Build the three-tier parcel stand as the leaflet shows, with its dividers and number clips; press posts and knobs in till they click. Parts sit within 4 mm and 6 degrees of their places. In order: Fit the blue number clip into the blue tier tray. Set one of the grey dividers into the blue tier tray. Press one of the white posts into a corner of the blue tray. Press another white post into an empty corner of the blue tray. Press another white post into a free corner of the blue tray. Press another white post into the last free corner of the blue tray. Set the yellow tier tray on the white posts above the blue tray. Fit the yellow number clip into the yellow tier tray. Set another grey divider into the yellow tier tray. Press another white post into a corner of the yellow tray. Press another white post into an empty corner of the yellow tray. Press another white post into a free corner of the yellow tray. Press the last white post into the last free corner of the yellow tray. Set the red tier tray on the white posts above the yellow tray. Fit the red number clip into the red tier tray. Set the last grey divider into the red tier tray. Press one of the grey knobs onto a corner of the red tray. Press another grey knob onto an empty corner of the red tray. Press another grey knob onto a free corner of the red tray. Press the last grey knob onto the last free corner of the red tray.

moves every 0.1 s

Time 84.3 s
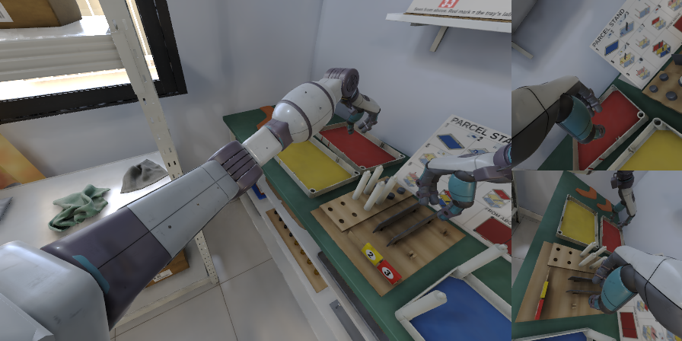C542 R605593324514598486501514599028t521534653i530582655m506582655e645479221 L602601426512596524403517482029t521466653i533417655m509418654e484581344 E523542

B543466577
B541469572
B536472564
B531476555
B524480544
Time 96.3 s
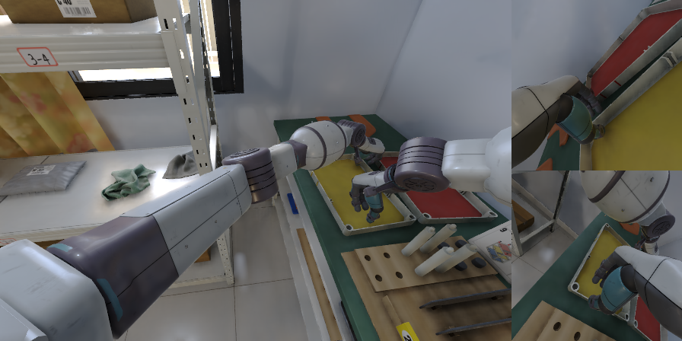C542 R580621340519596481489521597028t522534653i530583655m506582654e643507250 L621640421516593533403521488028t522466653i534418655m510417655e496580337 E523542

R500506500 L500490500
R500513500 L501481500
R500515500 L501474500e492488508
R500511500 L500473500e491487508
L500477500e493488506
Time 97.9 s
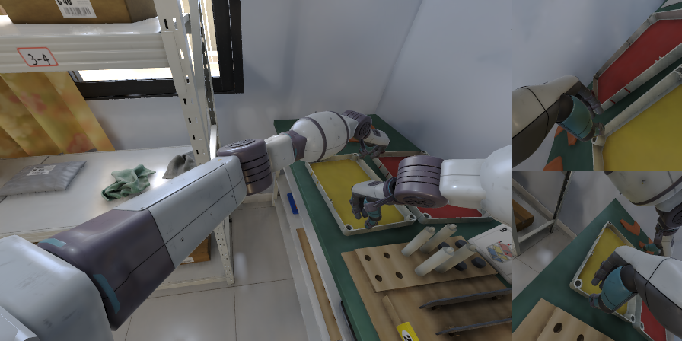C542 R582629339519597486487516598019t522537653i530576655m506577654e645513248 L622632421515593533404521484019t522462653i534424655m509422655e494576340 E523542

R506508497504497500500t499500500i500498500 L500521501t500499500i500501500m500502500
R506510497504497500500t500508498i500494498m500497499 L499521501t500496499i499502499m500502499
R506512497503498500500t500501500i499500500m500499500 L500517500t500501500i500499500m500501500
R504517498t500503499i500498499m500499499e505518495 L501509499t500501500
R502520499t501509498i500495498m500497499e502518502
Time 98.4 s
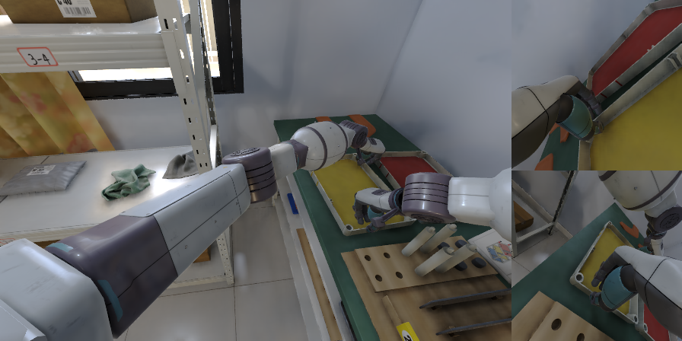C542 R585634338519598492483511598012t521541652i530574654m506575654e649519244 L622641421515593533404521483014t522459653i533425654m509424654e496580337 E523542

R501520500t500497501i500502501m500501501e501515504
R499514501501500500500t500502500i500499500m500499500e500509503 Le499499501
R499509500t499495502i500505502m500502501
L500498501
hold
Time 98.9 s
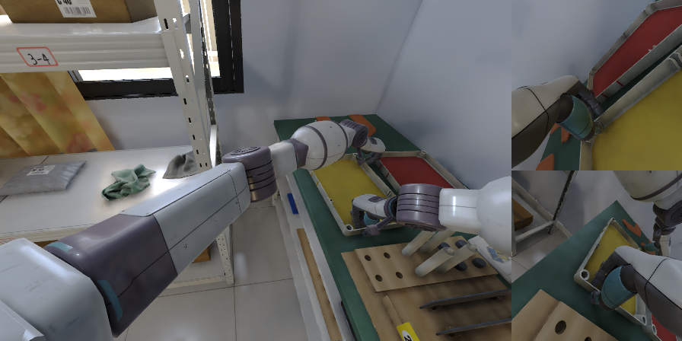C542 R585640338519598493483510598013t521541653i530575655m506575654e649523246 L622640421515593534404521483014t522459653i533425654m509425654e496579338 E523542

Ri500501500
hold
hold
Rt500503500i500497500m500498500 Li500501500m500501500
Rt500506500i500494500m500495500 Lt500497500i500504500m500504500
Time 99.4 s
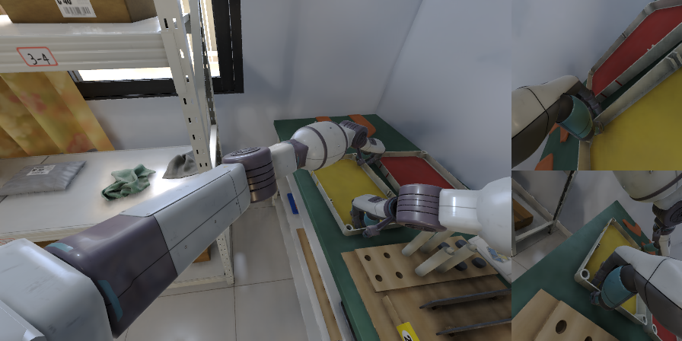C542 R585640338519598493483510598014t521541653i530575655m506575655e649523245 L622641421514593534404521483014t522459653i534425654m509425654e496579338 E523542

Ri500494500m500495500 Lm500504500
Rt500505500i500494500m500495500 Lt500496500i500504500m500505500
Rt500505500i500494500m500495500 Lt500497500i500504500m500505500
Rt500500499m500495500 Lt500497500i500504500m500505500
Rt501505498i500496498m500499499 Lt500501500i500505500m500505500
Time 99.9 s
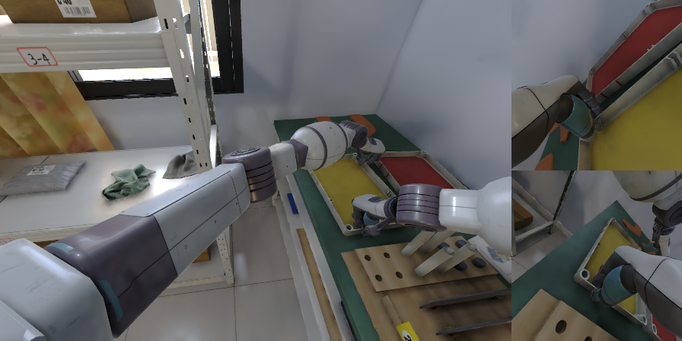C542 R585640338519598493483510598001t521546654i530567656m506567655e649523246 L622641421515593534404521483003t522455653i534432655m509432655e496579338 E523542

Rt502514495i499491496m500497498 Lt500501500i500501500m500500499
Rt503523492i499486494m500495497 Lt500492498i499503499m500503498
Rt503524491i499485494m500494497 Lt501482494i498506497m499506496
R500498500i500484493 L500498500t502477492i498509496m499510495
R500491500 L500491500t502480492
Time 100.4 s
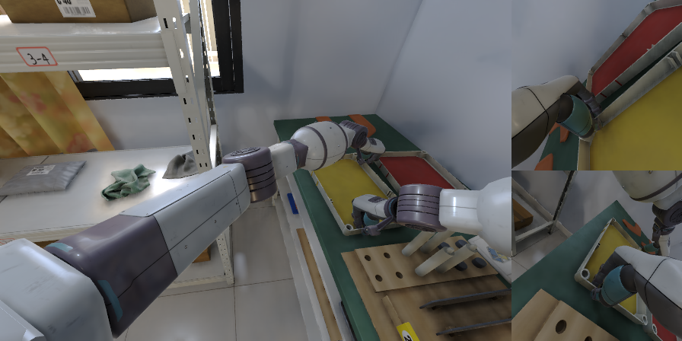C542 R585640338519598493483510598000t522549653i531566655m505567654e649523245 L622641421514593534404521483000t521452652i533435654m509433654e496579338 E523542

R500482500t502522491i499484493 L500482500t503480493m499511495
R499476500m501494497 L500476500
R499476499 L500476499
R500481500 L499480499
R500487500 L500486500
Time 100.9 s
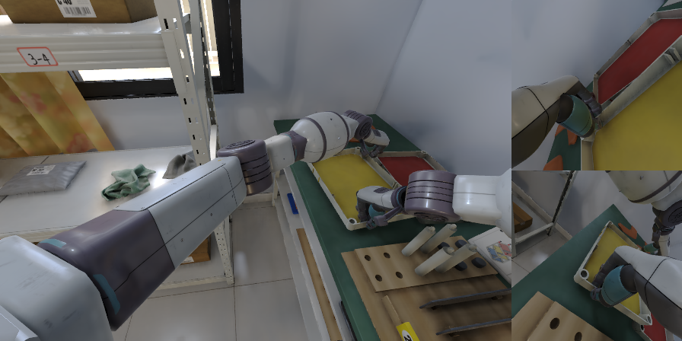C542 R585631338520598493483510598000t521549653i529566655m506567654e649517243 L622631421514593534404521483000t522452652i533435654m509433654e493576340 E523542

R500493501 L500493500
hold
hold
hold
hold
R500491500 L500490499
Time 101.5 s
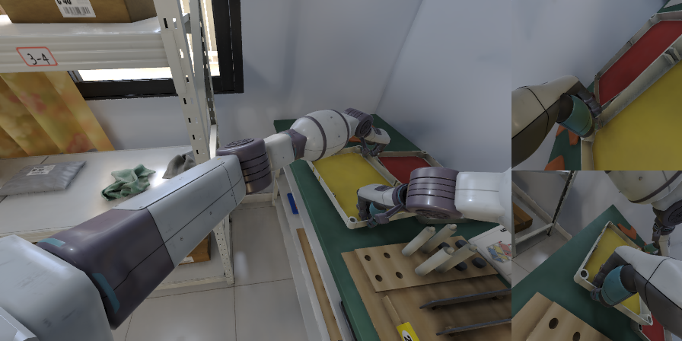C542 R585629338520598493483510598000t521549653i529566655m506567654e649515243 L622629421515593533404521483000t522452652i533435654m509433654e493575341 E523542

R500481500 L500480500
R500468500 L500467500
R499460499e500479487 L500461499e494481508
R499452500 L499452499e493476509
R500448500 L499448499e494474509
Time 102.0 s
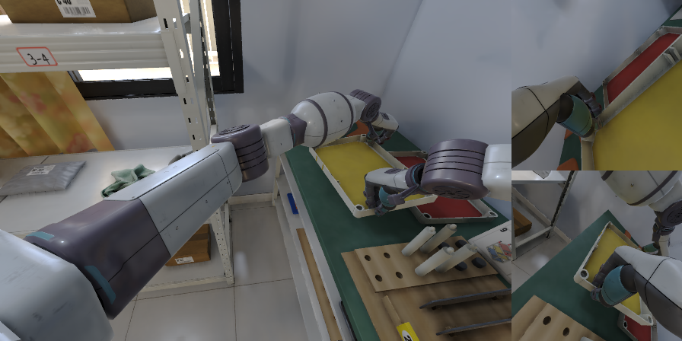C542 R585614338520598493483510598000t521549653i529566655m506567654e648507238 L622614421515593534404521483000t522452652i533435654m509433654e491568344 E523542

R500447500 L500447500
R500450500 L500451499
R500454500 L501454499
R500459500e498484487 L500459499
R500467500 L500467499
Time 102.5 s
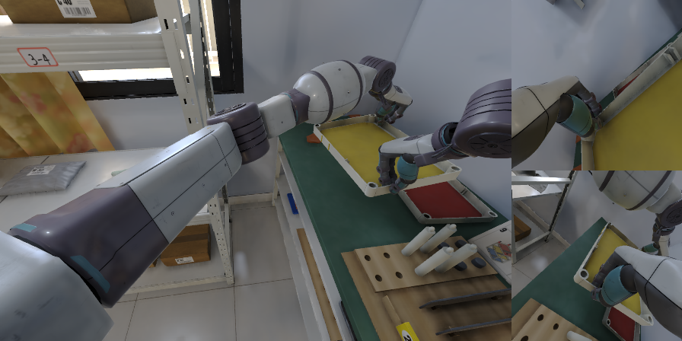C542 R585589338520598493483510598000t522549653i529566655m506566654e647495230 L622589421515593533404521483000t522452652i533435654m509433654e490557346 E523542

R500473501 L500473500
R500481501 L500482500
R500486501 L500487500
hold
L500496499
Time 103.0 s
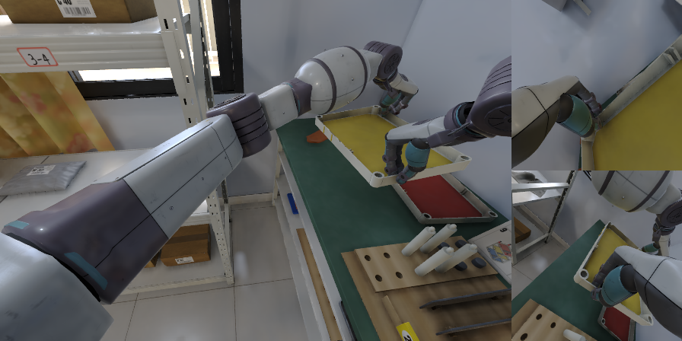C542 R585581338520598493483510598000t521549653i529566655m506567654e646491228 L622582421515593533404521483000t522452652i533435654m509433654e491553347 E523542

hold
hold
hold
R500499500
B497503495
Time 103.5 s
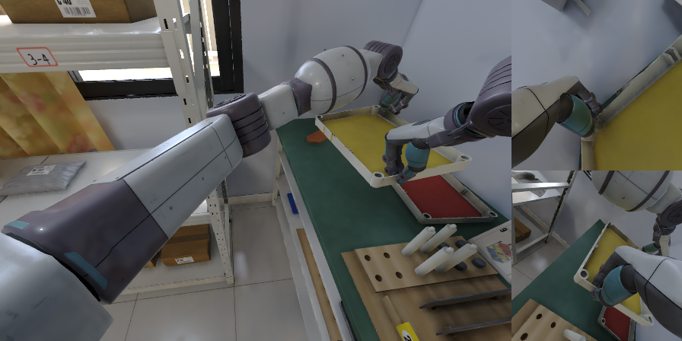C542 R585581338520598493483510598000t522549653i529566655m506566654e646491228 L622582421515593533404521483000t522452652i533435654m509433654e491553347 E523542

B492508486
B485515475
L498497497 B479522465
Rt501522492i500484493m500495498 B474528456
B470533448
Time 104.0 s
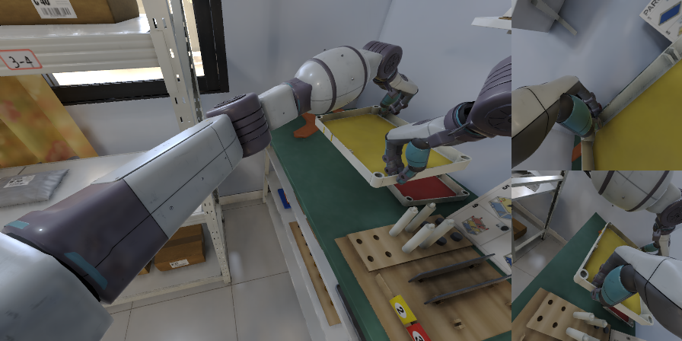C542 R585581338519598493483510598000t521549653i530566655m506567654e647491231 L622582421514593533404521483000t522452652i533435654m509433654e490553348 E523542

B467536442
B464539438
B463541436
B463541436
B464540437
